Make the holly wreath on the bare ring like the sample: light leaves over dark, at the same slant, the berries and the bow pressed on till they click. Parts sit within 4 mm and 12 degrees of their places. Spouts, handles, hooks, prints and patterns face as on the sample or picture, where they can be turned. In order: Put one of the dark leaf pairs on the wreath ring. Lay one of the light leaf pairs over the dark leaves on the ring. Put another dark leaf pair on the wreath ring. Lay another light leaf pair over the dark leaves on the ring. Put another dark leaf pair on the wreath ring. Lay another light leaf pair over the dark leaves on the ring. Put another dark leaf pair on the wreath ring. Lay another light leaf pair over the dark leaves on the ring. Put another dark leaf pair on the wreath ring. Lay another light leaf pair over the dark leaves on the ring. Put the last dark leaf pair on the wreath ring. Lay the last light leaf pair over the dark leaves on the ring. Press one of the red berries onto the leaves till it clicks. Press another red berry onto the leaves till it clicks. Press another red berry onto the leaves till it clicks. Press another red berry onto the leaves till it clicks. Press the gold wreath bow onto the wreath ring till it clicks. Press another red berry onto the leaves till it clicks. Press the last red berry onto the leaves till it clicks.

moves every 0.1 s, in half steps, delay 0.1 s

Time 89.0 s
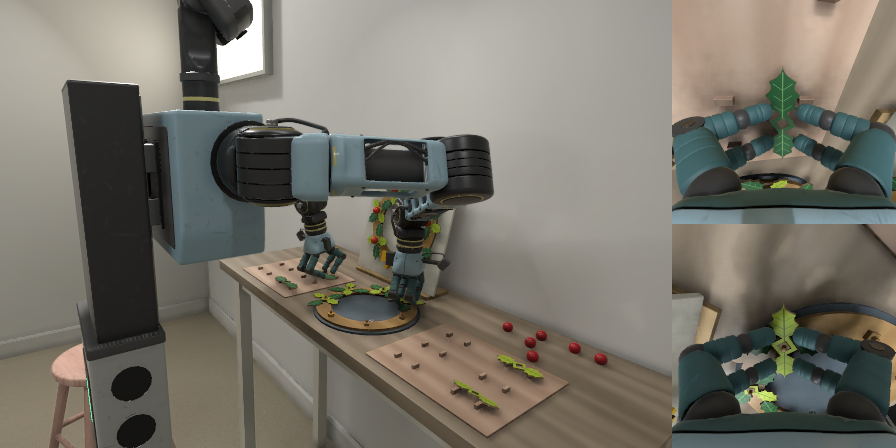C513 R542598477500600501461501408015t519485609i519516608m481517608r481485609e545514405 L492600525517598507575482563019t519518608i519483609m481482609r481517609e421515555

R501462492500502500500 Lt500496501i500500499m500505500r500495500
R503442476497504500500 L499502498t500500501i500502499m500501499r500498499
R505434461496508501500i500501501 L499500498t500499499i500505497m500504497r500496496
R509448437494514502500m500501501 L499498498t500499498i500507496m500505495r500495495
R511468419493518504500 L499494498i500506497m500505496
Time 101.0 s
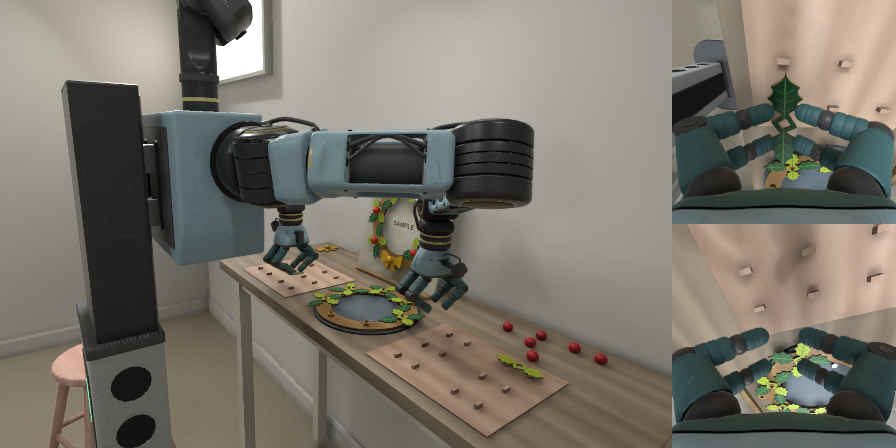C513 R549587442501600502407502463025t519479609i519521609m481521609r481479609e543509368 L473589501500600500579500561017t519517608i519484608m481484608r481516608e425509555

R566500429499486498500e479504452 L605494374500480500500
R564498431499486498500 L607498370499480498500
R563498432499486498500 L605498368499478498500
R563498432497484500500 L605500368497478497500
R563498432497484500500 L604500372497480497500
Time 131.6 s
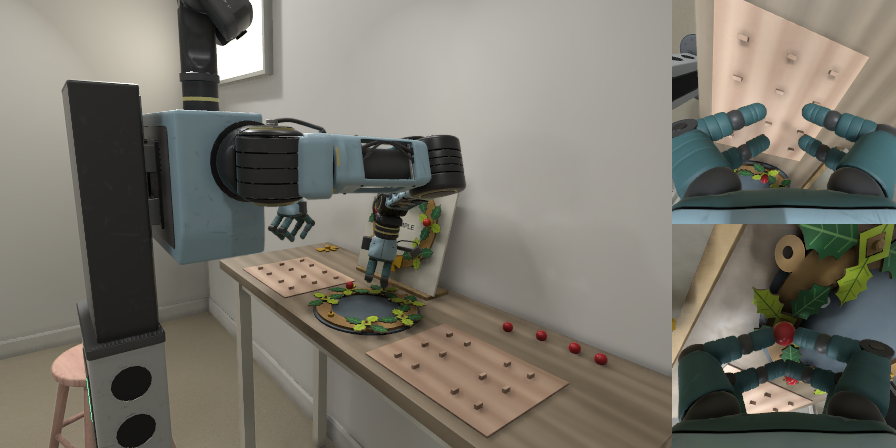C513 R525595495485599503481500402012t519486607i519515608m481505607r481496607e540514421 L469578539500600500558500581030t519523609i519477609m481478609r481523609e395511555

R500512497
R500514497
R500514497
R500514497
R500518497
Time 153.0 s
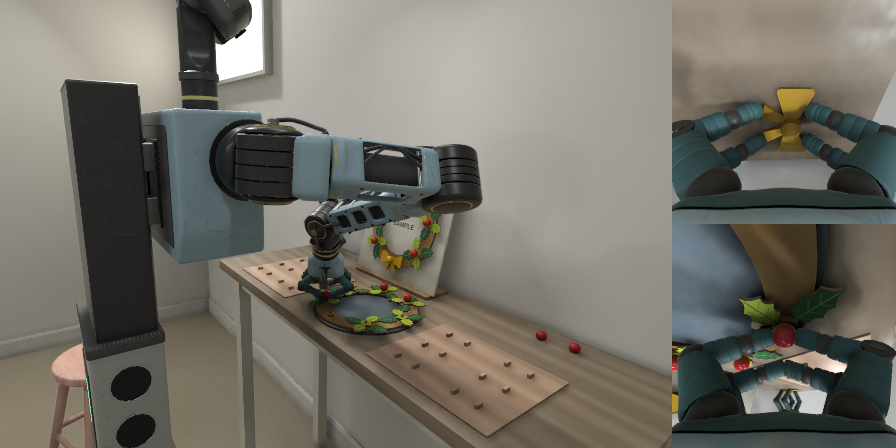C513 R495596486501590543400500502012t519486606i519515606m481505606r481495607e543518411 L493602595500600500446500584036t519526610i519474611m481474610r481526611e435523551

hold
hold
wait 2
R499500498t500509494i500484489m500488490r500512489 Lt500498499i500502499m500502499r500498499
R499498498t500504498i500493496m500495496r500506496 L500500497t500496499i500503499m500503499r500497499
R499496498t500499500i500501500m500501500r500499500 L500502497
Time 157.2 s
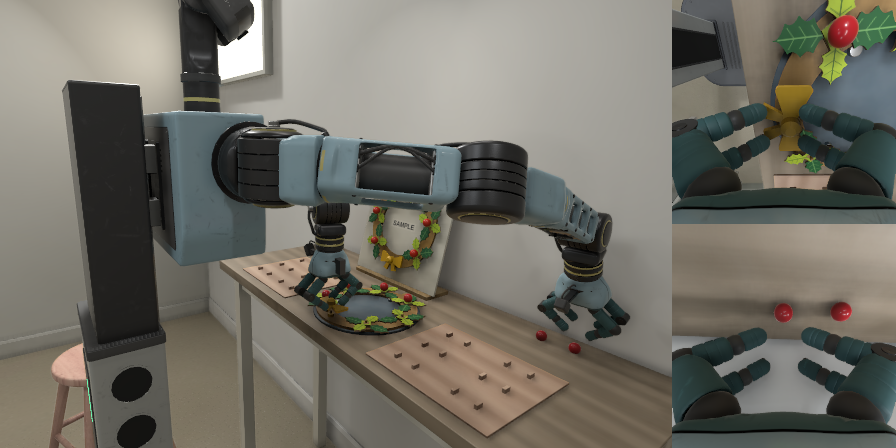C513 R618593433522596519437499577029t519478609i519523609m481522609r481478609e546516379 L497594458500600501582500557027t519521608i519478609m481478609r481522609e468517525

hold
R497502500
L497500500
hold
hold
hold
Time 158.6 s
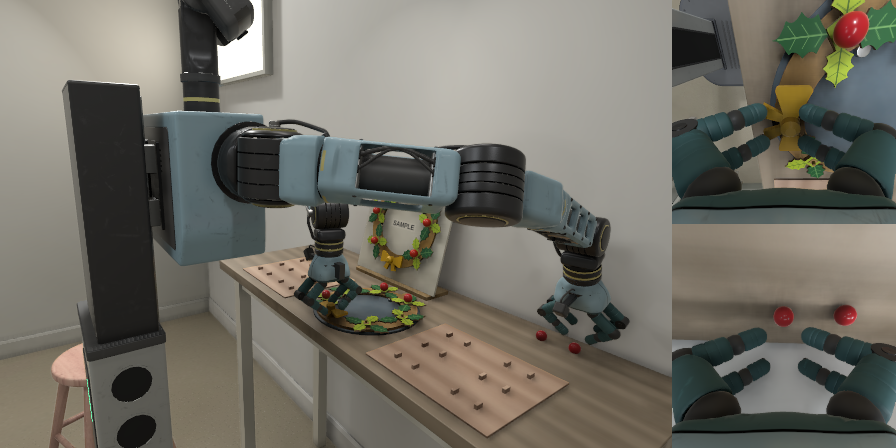C513 R618594433523596519437500578029t519478609i519523609m481522609r481478609e546517380 L497596458500600500582500557027t519521608i519478609m481478609r481522609e468519525

R497500500 L498498501498502501500
R497504500 L498500501497506505500
R497508500 L498500501497510508500
R497512503 L498502501
R497512503 L497504500498506504500
R496514501 L497506500
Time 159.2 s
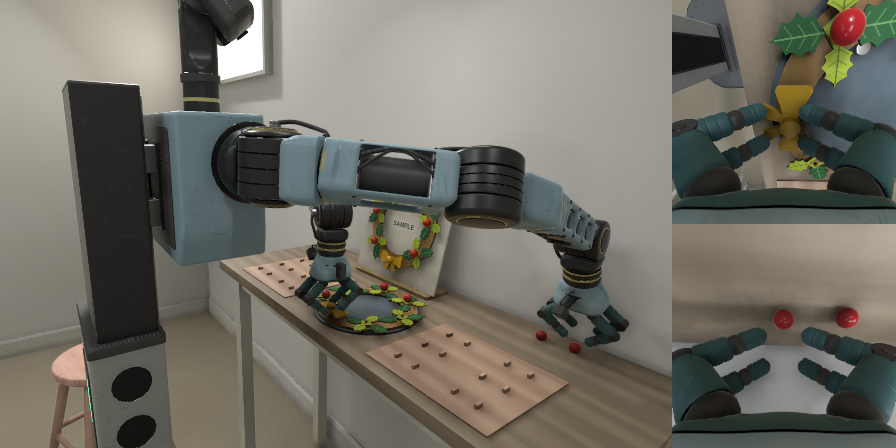C513 R618596433523596519437500578029t519478609i519523609m481522609r481478609e546517381 L497596458497600499584503554027t519520608i519477609m481478609r481522609e468519525

R496512498 L497506500
R496514498 L497506500
R497512500 L497508500
R497510500 L497512500
R497506500 L498514501
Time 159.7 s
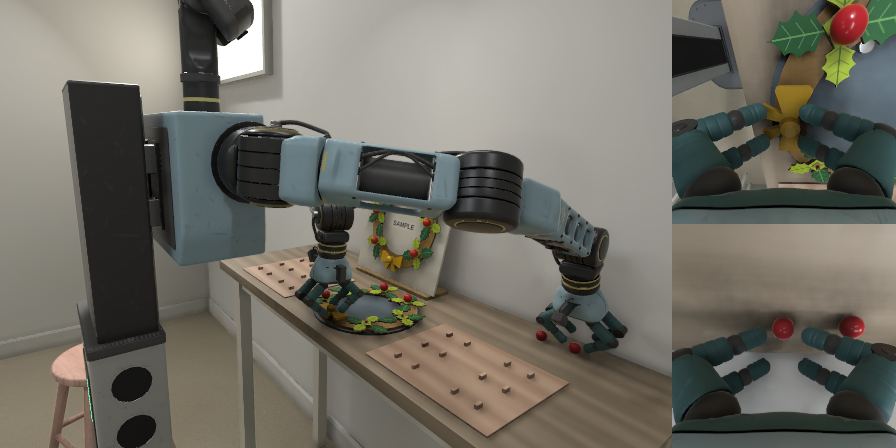C513 R618599433523596519437500578029t519478609i519523609m481522609r481478609e546519382 L497597458496600499585504553027t519520608i519477609m481478609r481522608e468520525

L497516503
L496518501
L496520501
L497500500t500492497
hold
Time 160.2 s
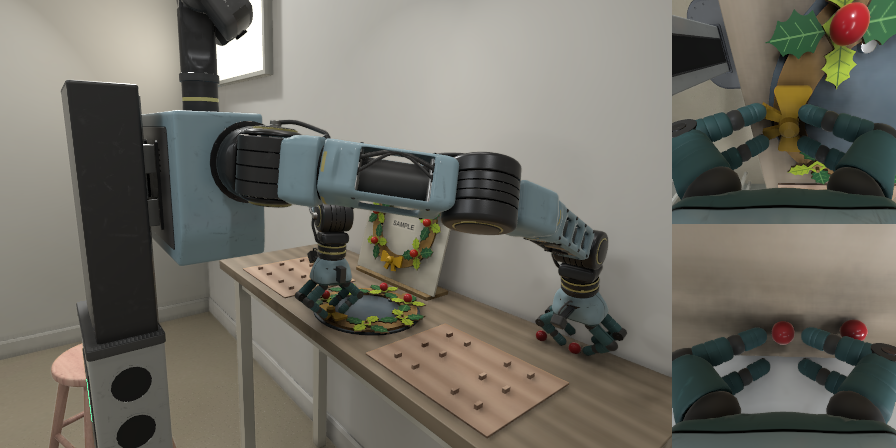C513 R618600433523595519437500578029t519478609i519523609m481522609r481478609e546520382 L497598458496600498585504553027t519520607i519477609m481477609r481521607e468520525

hold
hold
L497500500
hold
Rt500505500i500495500m500495500r500505500 L496500501t500496498i500508496m500508496r500494497
L496498501t500499500i500501500m500501500r500499500
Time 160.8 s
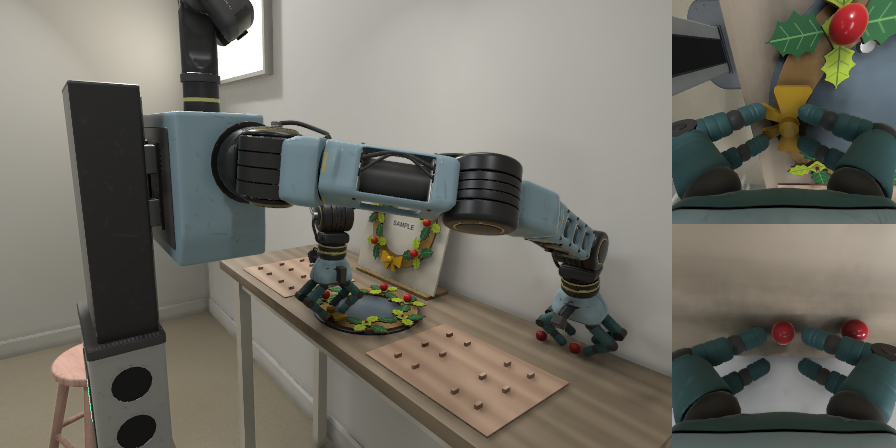C513 R618600433523596519437500578029t519478609i519523609m481522609r481478609e546520382 L497597458496600499585504553027t519520608i519477609m481477609r481521608e468520525

R497500500r500505500 L496496501t500502500i500498500m500498500r500502500
Rt500505500i500495500m500495500r500505500 Lt500504500i500497501m500497501r500503501
Rt500505500i500495500m500495500r500505500 L496486501t500506502i500496502m500496502r500504502
Rm500495500r500505500 L495472504i500498501
R494490502t500499500i500501500m500495500r500505500 L492446515t500503502i500499501m500499501r500503502
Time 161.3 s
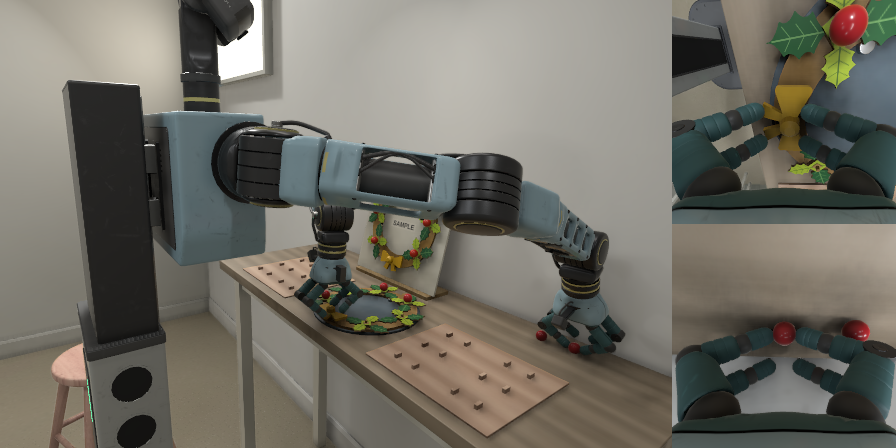C513 R618600433523596519437500578016t519484609i519517609m481516609r481484609e546520382 L496597458496600499585504553032t519523608i519474610m481475610r481523608e468520525

R490474504m500495500r500505500 L488416535
R475450508500498500500m500495500r500505500 L478402559
R448426516500494500500m500495500r500505500 L467414584
R413424528500488500500m500495500r500505500 L459440605502500499500
R377442538500484500500m500495500r500505500 L454468617
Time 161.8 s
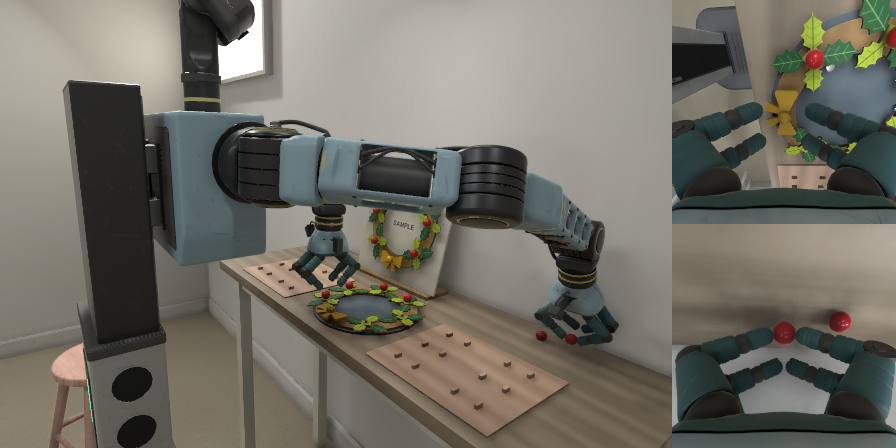C513 R615594434523595519436500577018t519483609i519518609m481509609r481491609e546516378 L494582465496600498585504553036t519526610i519473611m481474611r481526610e462512533

R351466548500482500500t500505497i500492496m500495496r500505496 L453486623502500499500
R335486554500480500500t500510493i500485490m500489489r500512489 L453496623
R327496558501478502500t500501500i500499500m500498499r500502499 L455500625502500499500
R324498560500476503500t500504498i500493496m500492495r500508494e496490490 L452500624
R322500560500476503500t500508494i500487490m500486489r500514488e502488509 L452500624
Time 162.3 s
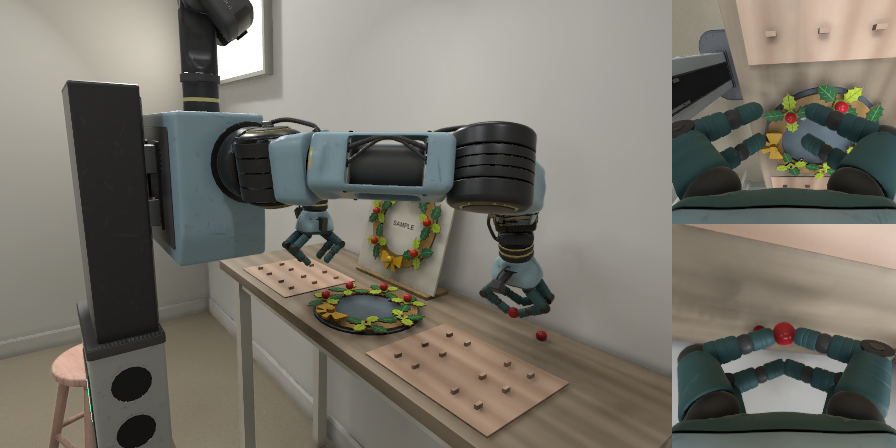C513 R588587444522595521428501569014t519486608i519515608m481505608r481495608e543510367 L486578489498600498585503553036t519526610i519473611m481474611r481526610e441509549

R322500560500476503500t500511491i500482486m500483484r500518484 L452500624503500500500
R326500556500478503500r500517484 L452500624
R336500553500480503500m500483484r500517484 L453500626504500499500
R358506544500482503500t500510493 L453500623
R391516534501486502500t500510494e512504548 L454502620
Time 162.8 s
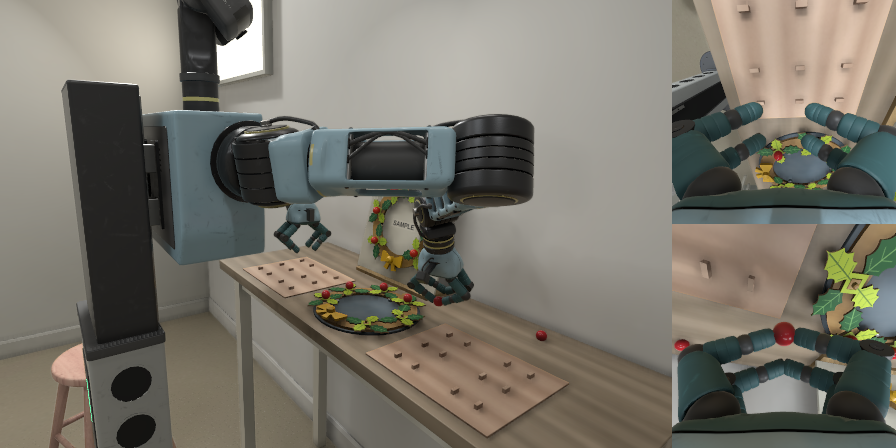C513 R554587456518595524418501557012t519486607i519515608m481505608r481495608e544509371 L477578514499600499585502553036t519526610i519473611m481474611r481526610e415509556

R428526523501490502500e508508543 L459502611502500499500
R460532511e507508529 L464500595e424502489
R484530503 L472500572e450502491
R496520498 L483498547
R499514498 L490500525
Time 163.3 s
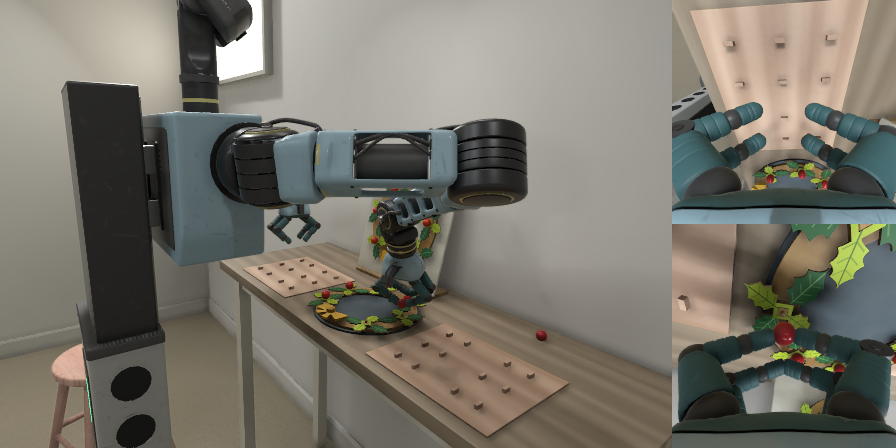C513 R539591461516595525414500552012t519486607i519515608m481505608r481495608e546510378 L470578536500600499585500553036t519526610i519473611m481474611r481526610e397511555

hold
hold
hold
hold
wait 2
R500500497
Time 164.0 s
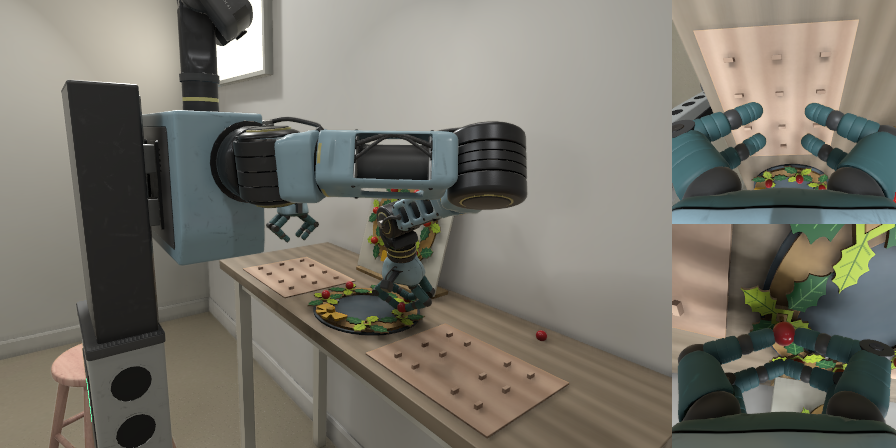C513 R539593462515595526414500552012t519486607i519515608m481505608r481495608e546511379 L469578539500600500585500553036t519526610i519473611m481474611r481526610e395511555

R502500496 L499498496
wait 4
R499500496
hold
R499504496
R499508496
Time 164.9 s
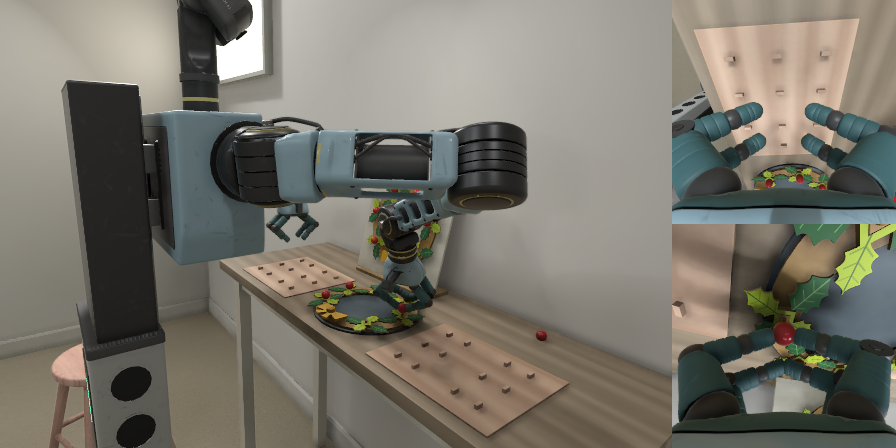C513 R539593461515595526414500552012t519486607i519515608m481505608r481495608e546511378 L469578539500600500585500553036t519526610i519473611m481474611r481526610e395511555

R499512496
R499512498
R499514498
R499514498
R499514498
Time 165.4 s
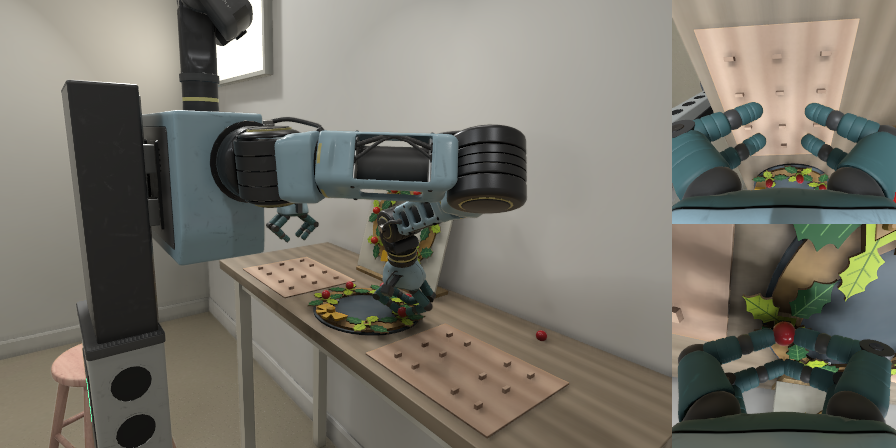C513 R539596461515595525414500552012t519486607i519515608m481505608r481495608e546512378 L469578539500600500585500553036t519526610i519473611m481474611r481526610e395511555

R499516498
R499518498
R500518497 L502500499
R500500497
hold
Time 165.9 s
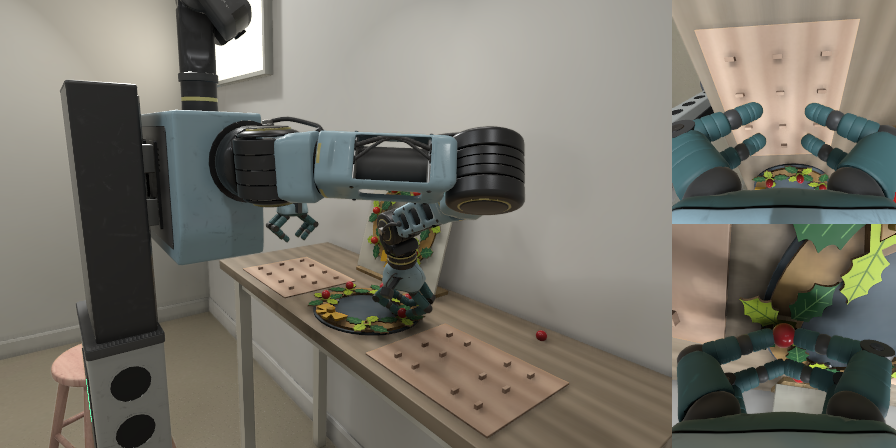C513 R539597461515596525414500552012t519486606i519514606m481505608r481495608e546512379 L469578539500600500585500553036t519526610i519473611m481474611r481526610e395510555

hold
hold
hold
hold
R499500498t500508495i500488492m500488490r500513489 L499498498
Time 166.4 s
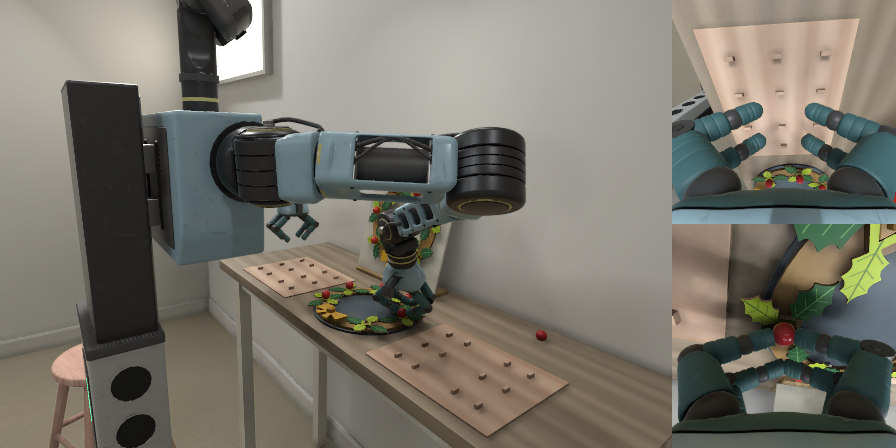C513 R539596461515596525414500552012t519486607i519515607m481505608r481495608e546512378 L469578539500600500585500553036t519526610i519473611m481474611r481526610e395511555

R499498498t500502499i500496498m500496497r500504497
R499496498t500499500i500501500m500501500r500499500
R500492497t500497500i500503500m500503500r500497500
R503478497500500500500t500495500i500505500m500506500r500494500
R512462495t500490502i500509502m500515500r500485500
R535452491497504500500t500492502i500509502m500514500r500486500
R563452484496510501500t500497501i500504501m500511500r500489500
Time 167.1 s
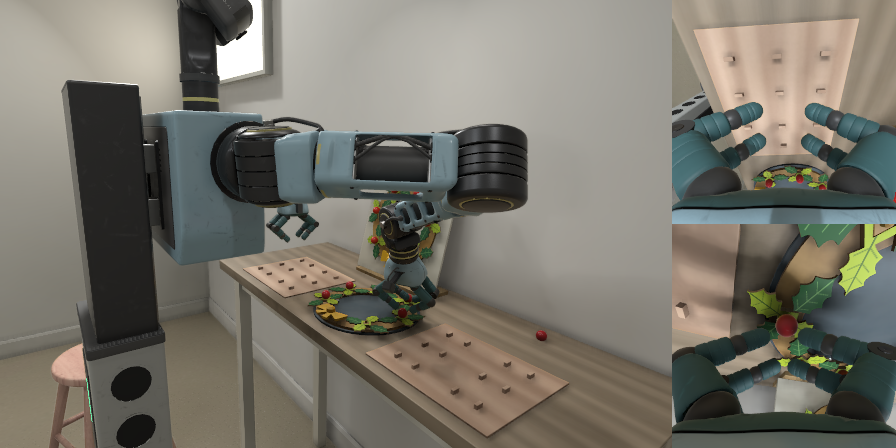C513 R540593460515596525414500552027t519478608i519522608m481514609r481486609e545511377 L469578539500600500585500553036t519526610i519473611m481474611r481526610e395511555

R599466477494516502500i500499500
R628482470494520505500e495488486
R648492466492522507500t500501500i500498500
R660496464492524507500
R664496463491524505500
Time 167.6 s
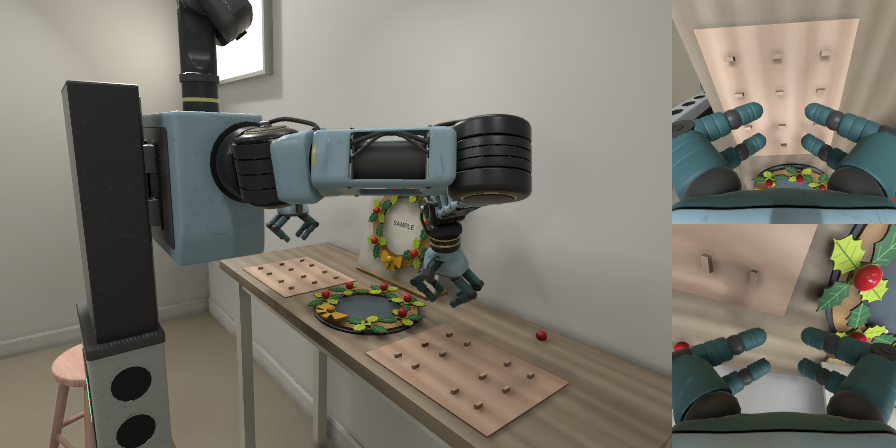C513 R562587455515597519421500561029t519477609i519523609m481522609r481478609e544508373 L469578539500600500585500553036t519526610i519473611m481474611r481526610e395511555

R664498463493524504500
R661500463493524504500
R653506465493522504500
R634520468493520504500
R610534473494516502500
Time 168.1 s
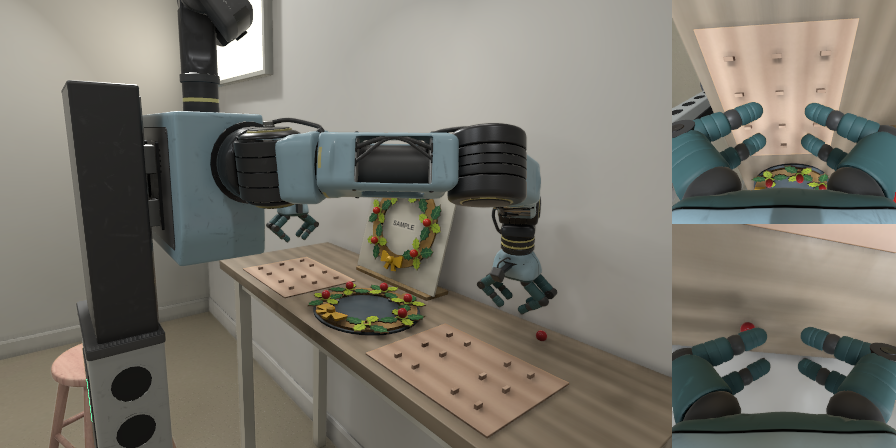C513 R595588448512599512432499573029t519478609i519522609m481522609r481478609e546511379 L469578539500600500585500553036t519526610i519473611m481474611r481526610e395511555

R575540482497512500500
R543538489499508498500
R519528494
R506518498
hold
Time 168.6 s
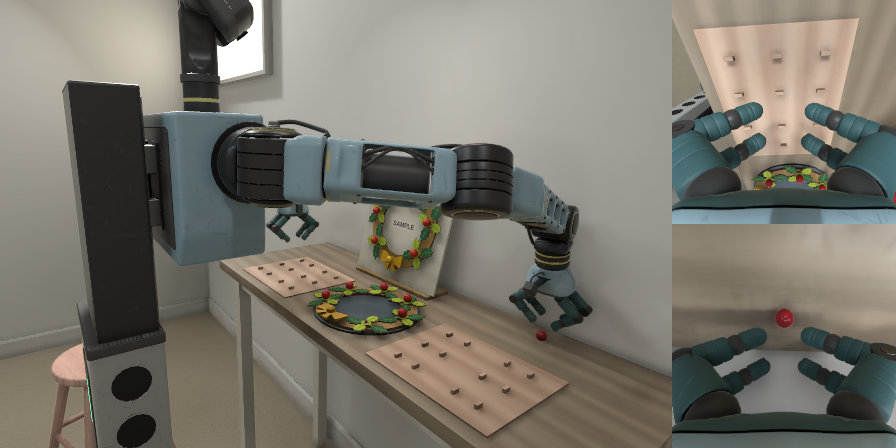C513 R608595444511599510437500578029t519478609i519522609m481522609r481478609e547517390 L469578539500600500585500553036t519526610i519473611m481474611r481526610e395511555

hold
hold
hold
R496504498
R496510498
R496520498
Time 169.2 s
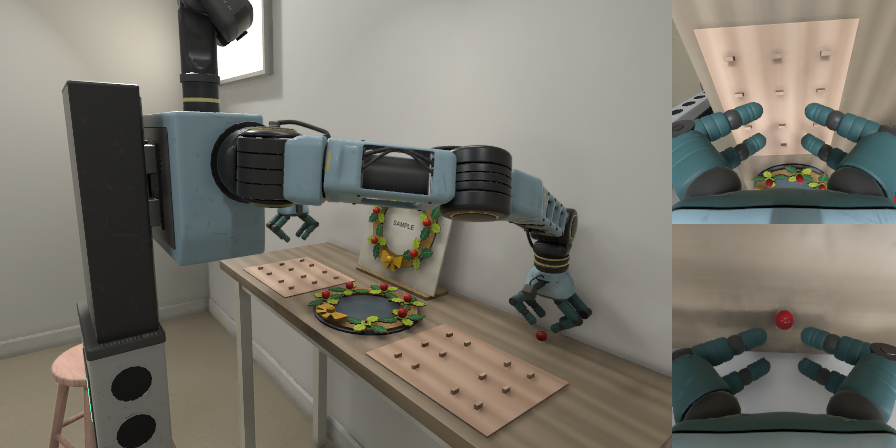C513 R608596445512599509437500578029t519478609i519522609m481522609r481478609e547517390 L469578539500600500585500553036t519526610i519473611m481474611r481526610e395511555

R497526500
R497526500
R497520500
R499510498500500500500
hold
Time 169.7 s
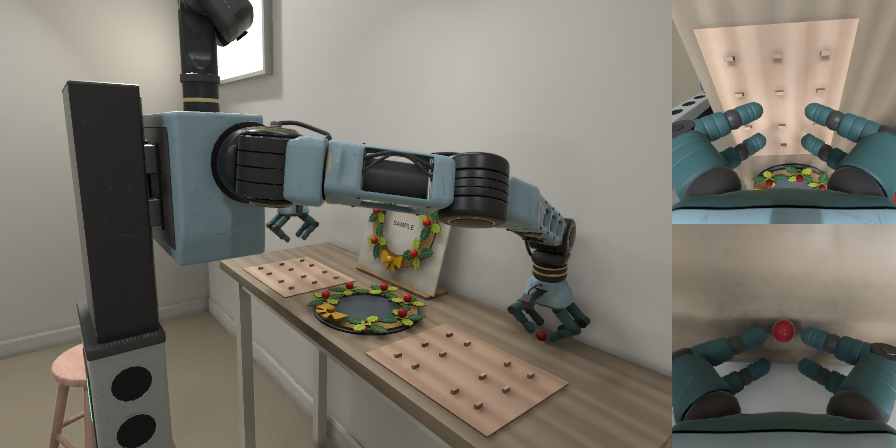C513 R608600445512599509437500578029t519478609i519522609m481522609r481478609e546520392 L469578539500600500585500553036t519526610i519473611m481474611r481526610e395511555

hold
hold
R497500500t500505500i500495500m500495500r500505500
R497502500
Ri500495500m500495500r500505500
Rt500505500i500495500m500495500r500505500
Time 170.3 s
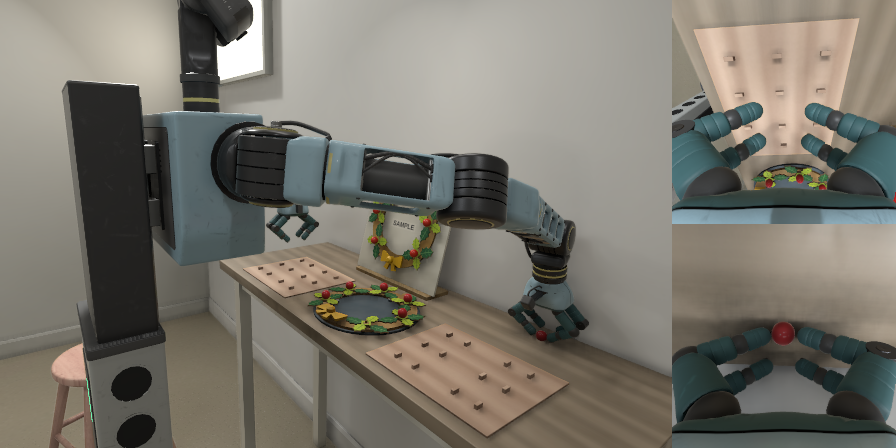C513 R608601445512599509437500578021t519482609i519519609m481519609r481481609e546520392 L469578539500600500585500553036t519526610i519473611m481474611r481526610e395511555

Rt500505500i500495500m500495500r500505500
R496496498i500495500m500495500r500505500
R493480498t500499500i500501500m500495500r500505500
R483462499500498500500m500495500r500505500
R456436501500492500500m500495500r500505500
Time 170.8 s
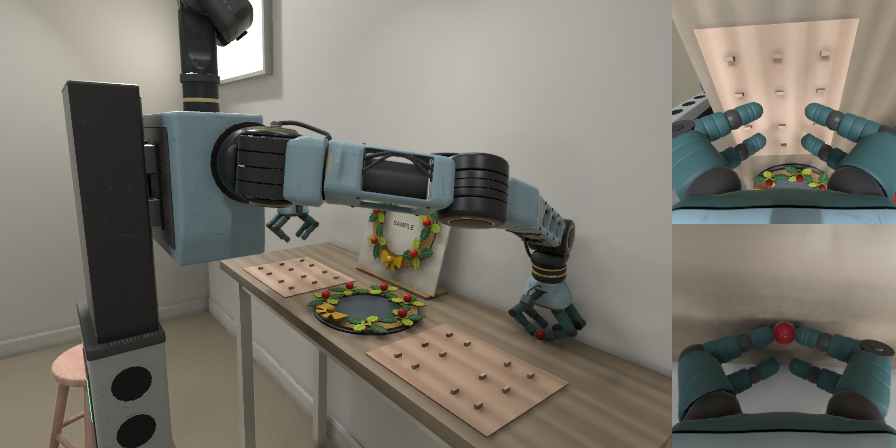C513 R607600445512599509437500578017t519484610i519517610m481512609r481488609e546520392 L469578539500600500585500553036t519526610i519473611m481474611r481526610e395511555

R422420505500486500500i500500499m500495500r500505500e502442435
R379430507500480500500m500495500r500505500e494442423
R345450511501474502500i500499499m500499500r500501500
R319478512500470503500t500506497i500491495m500494495r500506495
R306490512500468503500t500511493i500484489m500488489r500513488
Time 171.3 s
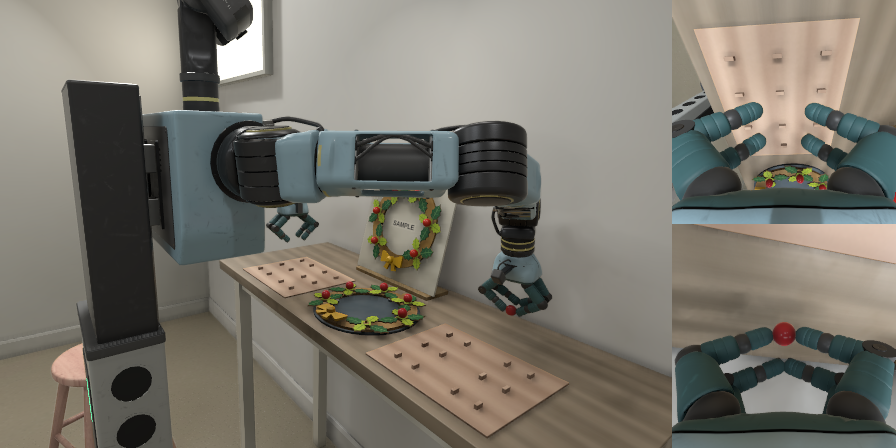C513 R588588447512599511428501570018t519483609i519517609m481507609r481493610e546510379 L469578539500600500585500553036t519526610i519473611m481474611r481526610e395510555

R301498515500466503500t500513490i500481485m500484484r500517484
R299498513500466503500m500485486r500515486
R299500513500466503500i500482486r500515486e499494498
R302500514500466503500t500511492e504494520
R312500513500468503500t500511493e509494540
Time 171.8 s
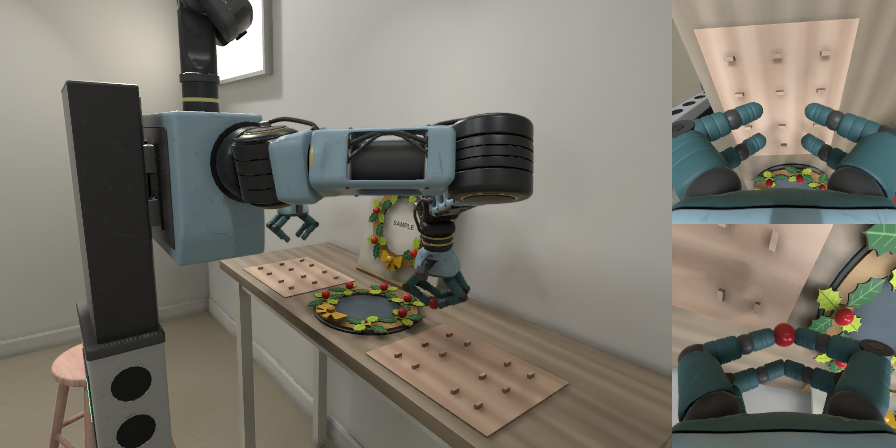C513 R549587450509599513415501552012t519486607i519515608m481505607r481495607e544508370 L469578539500600500585500553036t519526610i519473611m481474611r481526610e395511555

R329504511498472504500e512498553
R363514508500478503500
R400528505500484503500
R440536502500490503500
R470534499
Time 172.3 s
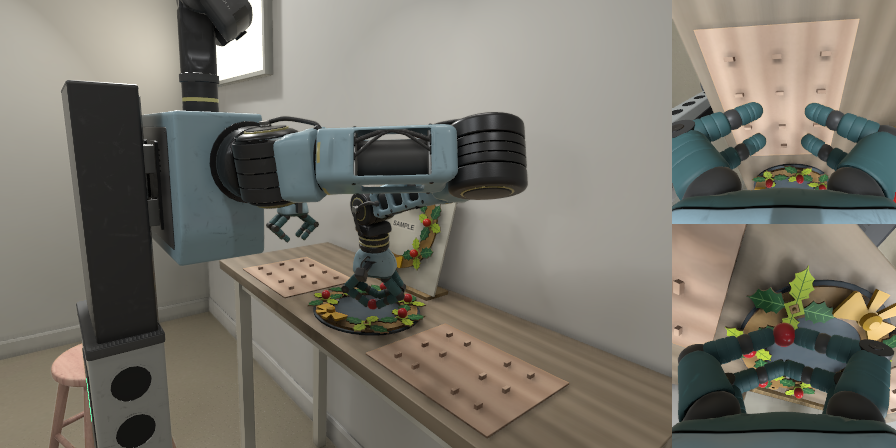C513 R520590453507599513407501537012t519486607i519515608m481505607r481495607e546508379 L469578539500600500585500553036t519526610i519473611m481474611r481526610e395511555

R490526498
R499518498
hold
hold
R499500498
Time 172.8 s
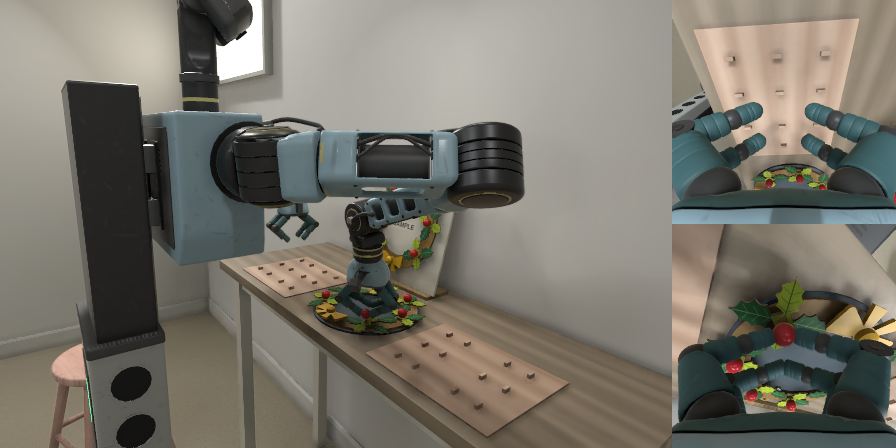C513 R518594453505599513407500536012t519486607i519515608m481505607r481495607e546511382 L469578539500600500585500553036t519526610i519473611m481474611r481526610e395511555

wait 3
R499500496
R499504496
R499508496
R500512497
R499512498
R499514498
R499514498
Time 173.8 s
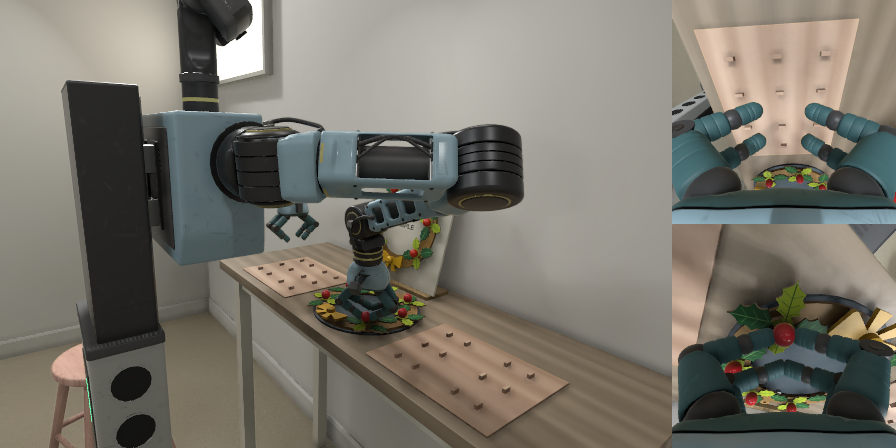C513 R518596453505599513407500536012t519486607i519515608m481505607r481495607e546512382 L469578539500600500585500553036t519526610i519473611m481474611r481526610e395511555

R499514498
R499516498
R499518498
hold
R500500497
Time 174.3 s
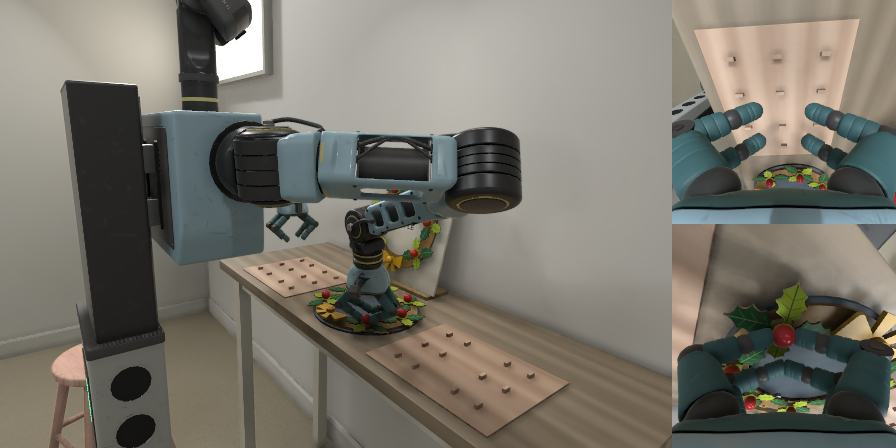C513 R518598453505599513407500536012t519486607i519514607m481505607r481495607e546513383 L469578539500600500585500553036t519526610i519473611m481474611r481526610e395511555

hold
hold
hold
hold
hold
hold
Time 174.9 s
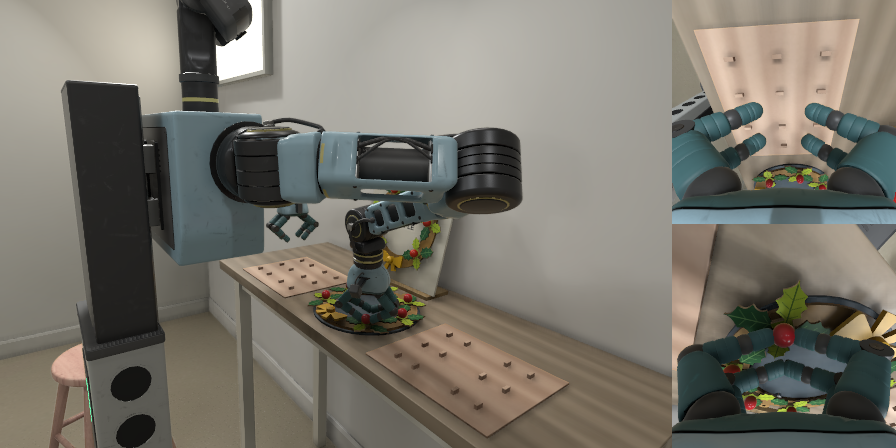C513 R518597453505599513407500536012t519486607i519514607m481505607r481495607e546513383 L469578539500600500585500553036t519526610i519473611m481474611r481526610e395511555

R497500497t500510494i500485489m500487489r500513489
R497498497t500504498i500493496m500494496r500506496
R497496497t500499500i500501500m500501500r500499500
R497492497t500497500i500503500m500503500r500497500
R497480497t500496499i500504499m500505499r500495499
R500460494t500491501i500509501m500515500r500485500
R511428488t500491502m500514501r500485501
R524404476498500501500t500496501i500504501
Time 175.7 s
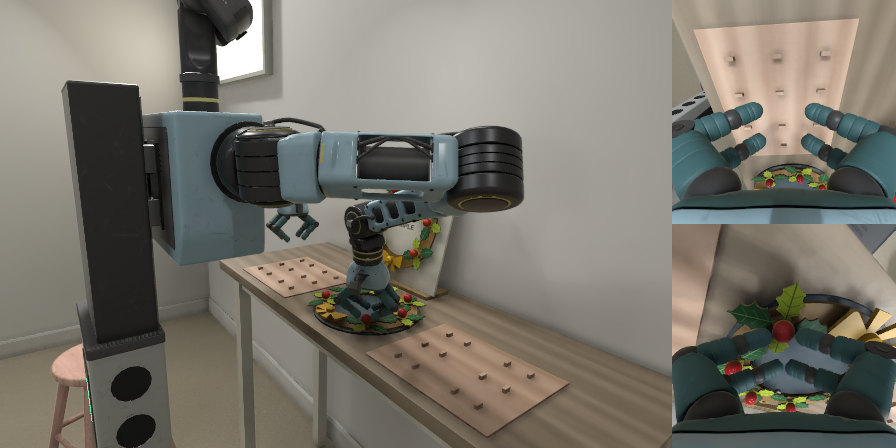C513 R518595453505599513407500536022t519481607i519519608m481511607r481490608e546512382 L469578539500600500585500553036t519526610i519473611m481474611r481526610e395511555

R548408455494500502500m500506501
R570430434491500502500t500502500e471474400
R592460414488500505500e462492393
R606480402488500505500r500499500e455504396
R611494395486500505500
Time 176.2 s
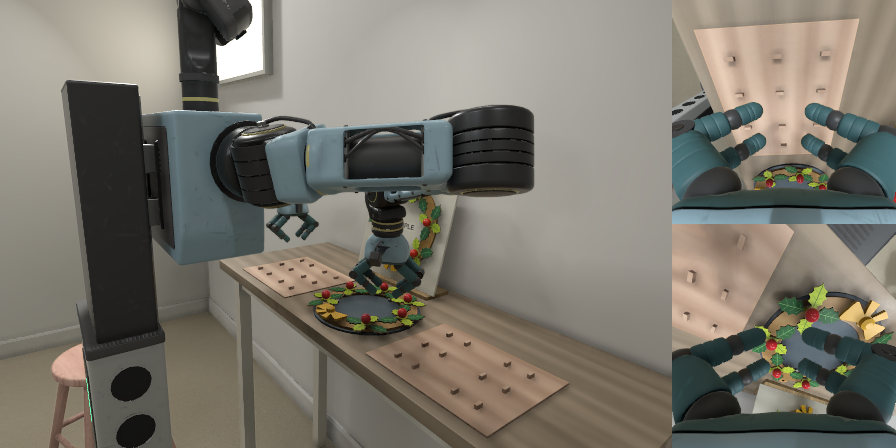C513 R528579444504599510407500536030t519477609i519523609m481522609r481478609e542506365 L469578539500600500585500553036t519526610i519473611m481474611r481526610e395510555

R608498398486500505500
R594500410487500503500
R577500424489500502500
R555500447
R532500467494500500500
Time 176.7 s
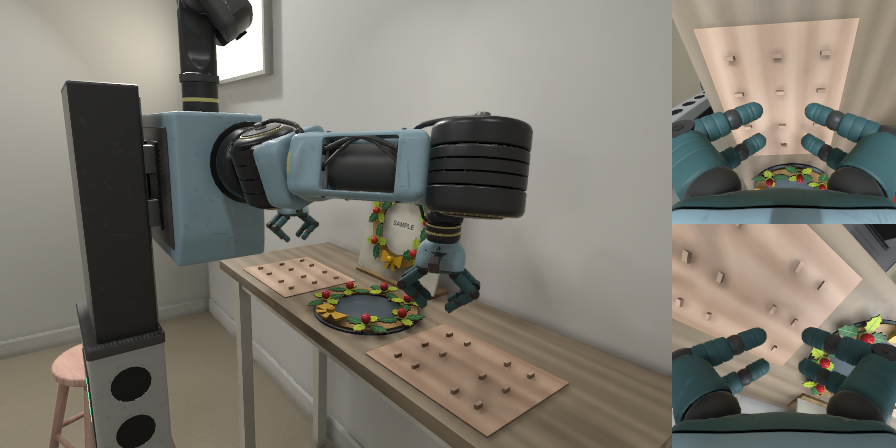C513 R548579425500600503407499536030t519477609i519523609m481522609r481477609e533509349 L469578539500600500585500553036t519526610i519473611m481474611r481526610e395511555

R515500484
hold
hold
hold
hold
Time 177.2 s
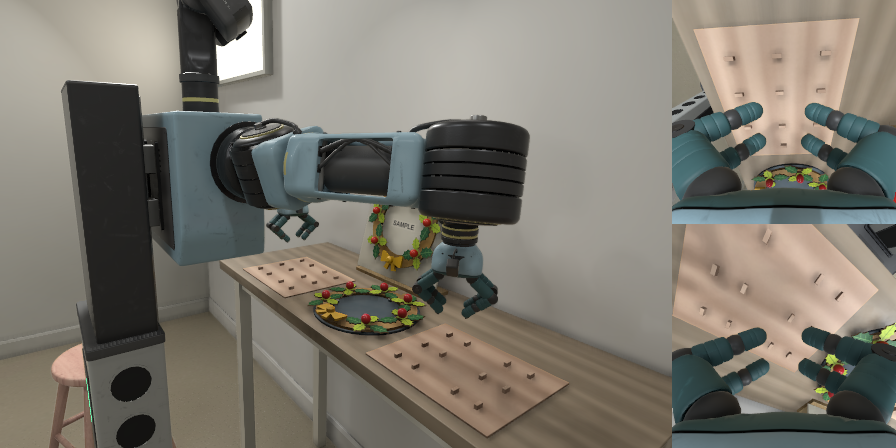C513 R552579420500600500407500536030t519477609i519523609m481522609r481477609e531510348 L469578539500600500585500553036t519526610i519473611m481474611r481526610e395511555

hold
hold
R499498498
hold
hold
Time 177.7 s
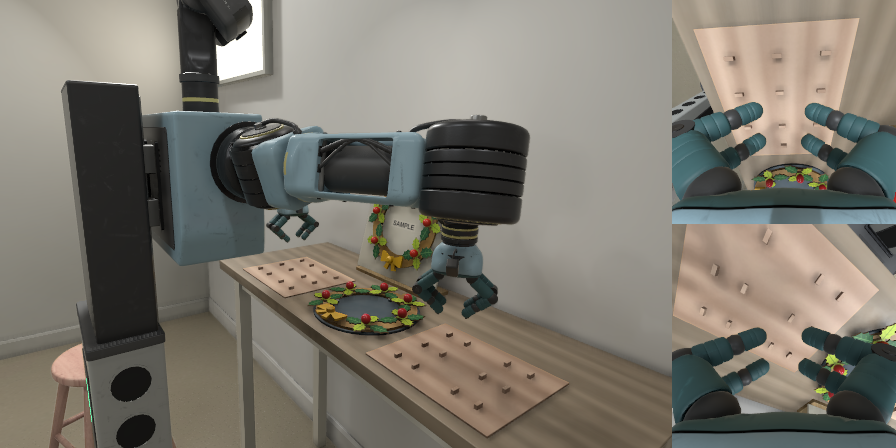C513 R552579420500600500407500536030t519477609i519523609m481522609r481477609e532510348 L469578539500600500585500553036t519526610i519473611m481474611r481526610e395511555

hold
hold
hold
hold
hold
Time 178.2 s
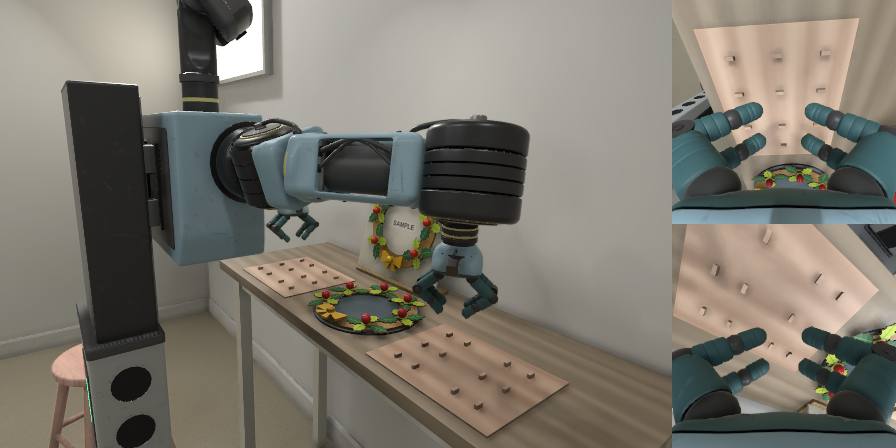C513 R552579420500600500407500536030t519477609i519523609m481522609r481477609e531510348 L469578539500600500585500553036t519526610i519473611m481474611r481526610e395511555

done
